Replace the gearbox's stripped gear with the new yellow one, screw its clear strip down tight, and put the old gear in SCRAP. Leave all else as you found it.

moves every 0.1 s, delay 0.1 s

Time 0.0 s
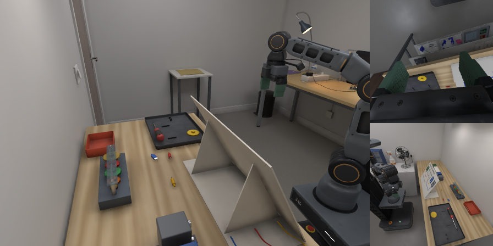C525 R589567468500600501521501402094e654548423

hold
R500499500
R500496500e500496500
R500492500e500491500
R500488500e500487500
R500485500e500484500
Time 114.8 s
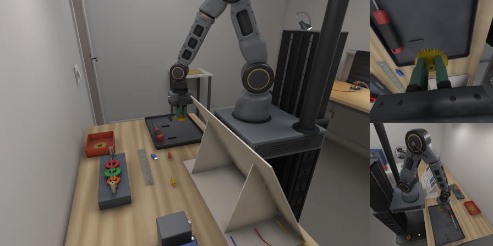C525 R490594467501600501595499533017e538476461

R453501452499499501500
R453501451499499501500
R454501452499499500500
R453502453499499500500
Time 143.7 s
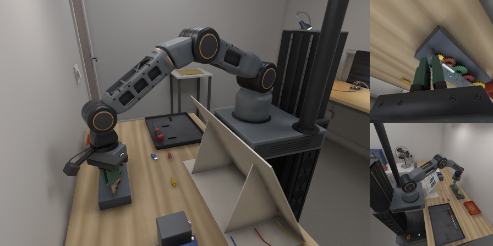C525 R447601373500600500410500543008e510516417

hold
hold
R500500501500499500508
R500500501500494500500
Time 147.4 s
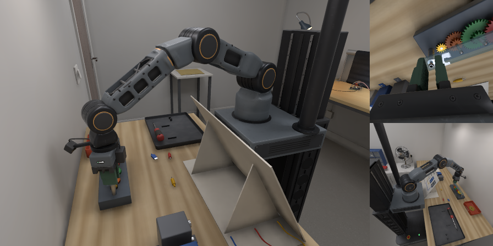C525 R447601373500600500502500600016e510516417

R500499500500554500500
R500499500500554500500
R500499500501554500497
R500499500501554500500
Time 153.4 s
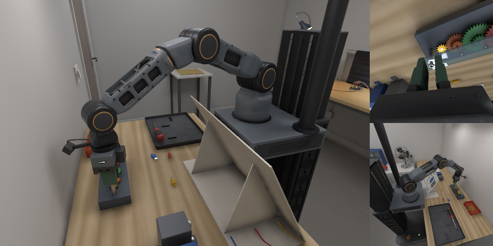C525 R447601373500600500489500599016e510516417

R500500501500543500500
R500500501500552500500
R500500500500554500500
R500500500500554500500
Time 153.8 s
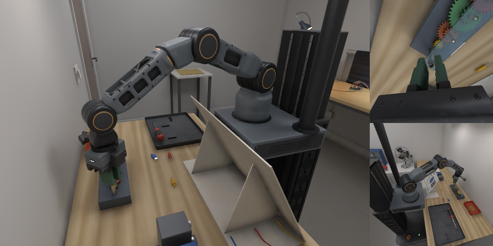C525 R447601373500600500551500586016e510516417

R500500500501554500500
R500500500501554500500
R500500500500554500497
R500500499500554501500
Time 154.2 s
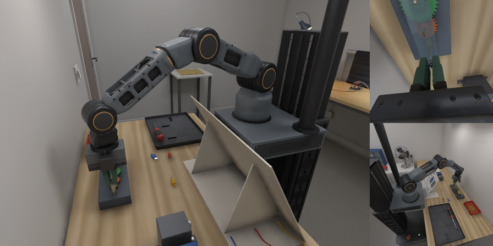C525 R447601373500600500599500511008e510516417

R500500499501555500500
R500500500500555500500
R499500500500554500500
R499500500500554500500
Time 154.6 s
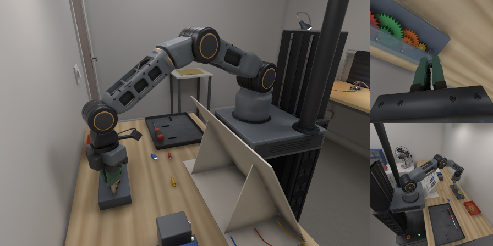C525 R448601373500600500575500434008e510516417

R499500500500555500500
R499500500500554500500
R499500500501554500500
R499500500501554500500
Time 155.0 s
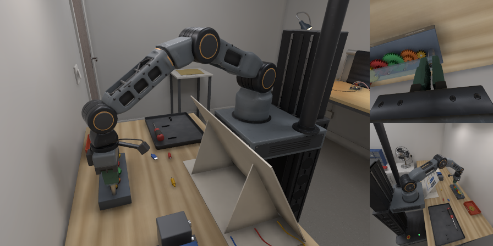C525 R448601373500600500501500400008e510516417

R499500500500553501500
R499500500500554501500
R499500500501554500500
R499500500501555500500
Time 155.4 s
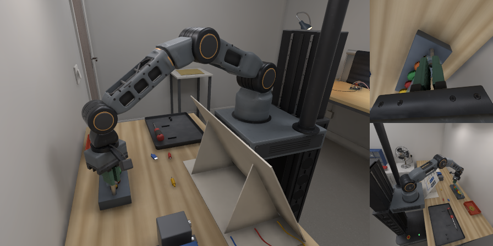C525 R448601373500600500436500424008e510516417

R499500501500555501500
R499500501500555501500
R499500501500554500500
R500501501501554500500
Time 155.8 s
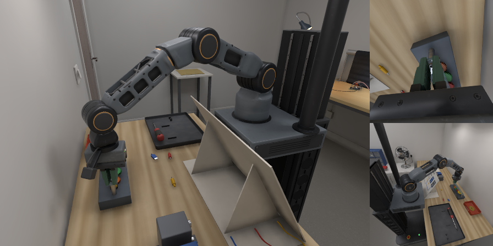C525 R447601373500600500400500506008e510516417

R500501501501551500500
R500501501500531500500
R500500501500510500500
hold
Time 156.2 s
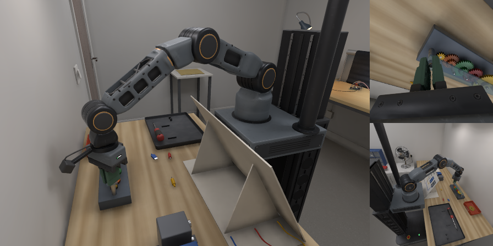C525 R447601373500600500415500553008e510516417

hold
R500500501500499500508
R500500501500494500500
R500500501500474500500
R500500501500452500500
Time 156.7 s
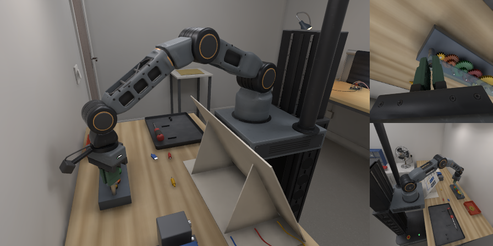C525 R447601373500600500411500545009e510516417

R500501500500443500500
R500500499500441500500
R500500500500441500500
R500500500499442500500
